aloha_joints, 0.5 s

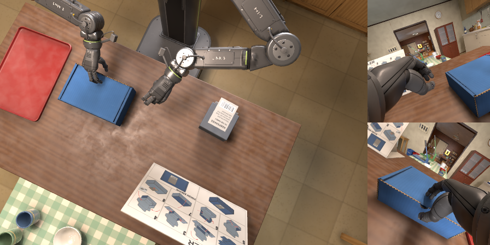R joints 60 47 -95 129 6 -69 101, 452 -73 85, 21 26 -94, 98 1 22, 43, tips 12 11 105, 20 67 105, 6 66 105, -8 34 55, -18 33 50. L joints 66 68 -99 135 -13 -47 116, 470 140 155, 41 -45 -80, -89 -1 -45, 8, tips 13 -32 102, 19 -52 105, 5 -54 104, -8 -34 54, -18 -33 49. Torso joints 738. Base. Camera 607 341 1047, -12 -5 -99, -41 91 1
[1.156, 1.179, -1.727, 2.348, -0.233, -0.828, 2.031, 0.10, 0.013, -0.032, 0.102, 0.019, -0.052, 0.105, 0.005, -0.054, 0.104, -0.008, -0.034, 0.054, -0.018, -0.033, 0.049, 1.045, 0.820, -1.650, 2.244, 0.097, -1.204, 1.764, 0.53, 0.012, 0.011, 0.105, 0.020, 0.067, 0.105, 0.006, 0.066, 0.105, -0.008, 0.034, 0.055, -0.018, 0.033, 0.050, 0.738, 0.000, 0.000, 0.000]

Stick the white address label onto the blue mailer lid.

[0.827, 1.347, -1.553, 2.349, -0.790, -0.776, 2.271, 0.27, 0.013, -0.022, 0.105, 0.019, -0.057, 0.106, 0.005, -0.056, 0.105, -0.008, -0.034, 0.056, -0.018, -0.032, 0.050, 1.098, 0.831, -1.649, 2.281, 0.158, -1.229, 1.757, 0.53, 0.012, 0.011, 0.105, 0.020, 0.067, 0.105, 0.005, 0.066, 0.105, -0.008, 0.034, 0.055, -0.018, 0.033, 0.050, 0.738, 0.000, 0.000, 0.000]
